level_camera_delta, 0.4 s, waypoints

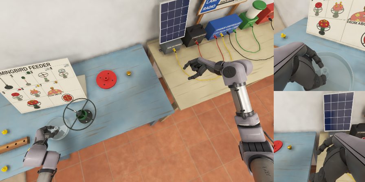R 275 627 349, -60 78 -17, -15 11 98, 32, tips 15 14 125, 23 78 126, 5 44 74, -11 40 66, -27 38 59. L -491 825 70, 24 89 39, 91 -7 -40, 7, tips 15 -31 123, 22 -64 124, 5 -44 73, -11 -40 64, -27 -38 58. Base. Camera 855, 0 93 36, 100 0 0

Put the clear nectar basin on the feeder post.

R500500500500500500499t500499500i500500500m500500500r500501500l500500500 L501506503500500500513t500510502i501493502m500500502r500500502l500500500 B500500500
